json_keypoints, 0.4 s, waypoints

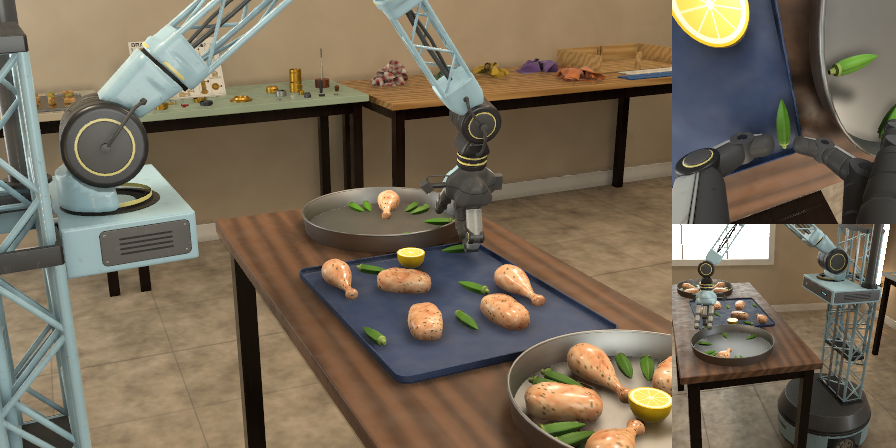R 772 42 28, 6 19 -98, 30 93 20, 21, tips 0 -24 158, 30 125 157, 0 21 160, -30 125 157. Base. Camera -92 -1344 604, 36 88 -31, 92 -39 -3
{"arm": {"points": [764.8, 18.9, 145.2, 766.0, 22.6, 23.5, 778.4, 61.0, 31.8], "thumb": [0.0, -23.6, 157.6], "index": [30.3, 124.6, 157.0], "middle": [0.0, 20.9, 160.3], "ring": [-30.3, 124.6, 157.0]}, "base": [0.0, 0.0, 0.000]}

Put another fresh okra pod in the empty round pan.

{"arm": {"points": [763.1, 14.7, 129.7, 764.0, 17.2, 8.0, 776.1, 56.1, 15.9], "thumb": [0.0, -23.5, 157.8], "index": [30.3, 125.0, 157.2], "middle": [0.0, 21.2, 160.2], "ring": [-30.3, 124.5, 157.1]}, "base": [-0.2, 0.0, 0.000]}
